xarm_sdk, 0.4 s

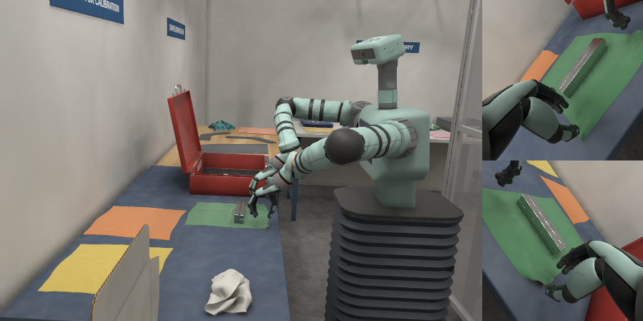R 452 -5 42, 3 0 -100, 97 23 3, 31, tips 13 18 104, 18 61 105, 3 61 105. L 446 190 45, 3 -1 -100, -98 18 -3, 31, tips 13 -18 104, 17 -61 105, 3 -62 105. Base. Camera 457 1514 528, 5 -97 -23, -100 -6 4
right.set_servo_cartesian([452.4, -4.6, 42.1, 178.5, 0.2, 103.4])
right.set_gripper_position(327)
right.move_thumb(12.7, 17.7, 104.4)
right.move_index(17.7, 61.2, 105.1)
right.move_middle(3.2, 61.3, 105.4)
left.set_servo_cartesian([446.4, 190.3, 45.3, -178.1, 0.0, -100.4])
left.set_gripper_position(328)
left.move_thumb(12.6, -17.8, 104.0)
left.move_index(17.4, -61.2, 105.2)
left.move_middle(3.1, -61.8, 105.4)
base.move(0.0, 0.0, 0.0)

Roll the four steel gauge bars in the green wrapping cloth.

right.set_servo_cartesian([451.3, 3.1, 37.9, 177.9, -0.1, 103.4])
right.set_gripper_position(330)
right.move_thumb(12.7, 17.0, 104.4)
right.move_index(17.7, 60.4, 105.0)
right.move_middle(3.2, 61.4, 105.4)
left.set_servo_cartesian([443.7, 192.6, 38.6, -178.1, -0.1, -100.8])
left.set_gripper_position(338)
left.move_thumb(12.6, -16.8, 104.1)
left.move_index(17.4, -61.6, 105.3)
left.move_middle(3.1, -61.3, 104.7)
base.move(-0.2, -0.1, 0.0)
